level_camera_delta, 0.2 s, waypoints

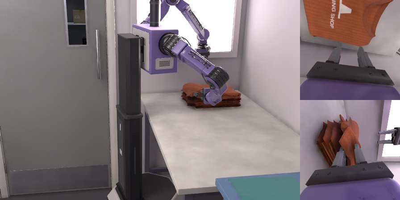R 343 653 2089, -16 22 96, -4 -98 21, 30. L 362 513 2324, 0 100 1, -99 0 -16, 50. Base. Camera 744, 0 31 95, 100 -1 0

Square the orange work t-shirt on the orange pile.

R494498498 L500500500 B500500500
